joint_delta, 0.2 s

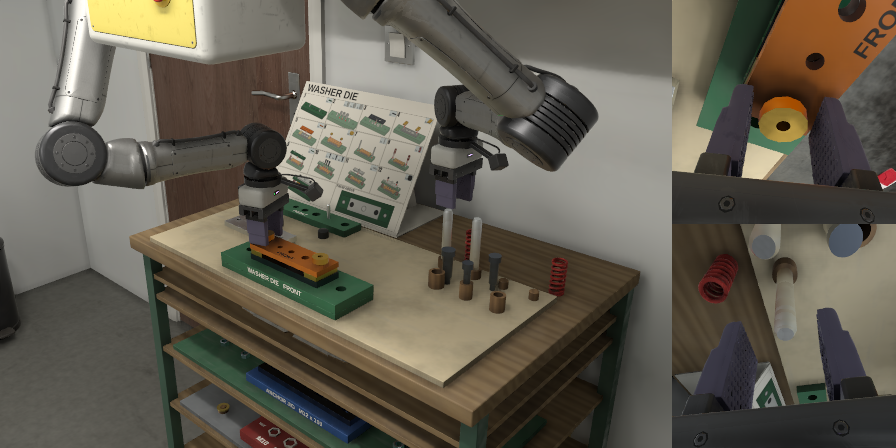R joints 37 39 -68 104 48 -85 -31, 421 -187 163, 0 0 -100, -100 1 0, 44. L joints -32 -7 -24 117 -18 -90 124, 174 69 93, 0 0 -100, -96 -29 0, 41. Torso joints 590. Base. Camera -620 -875 635, 66 64 -39, 69 -73 -1

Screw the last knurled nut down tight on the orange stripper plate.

L494484511499491505548477 B500500500
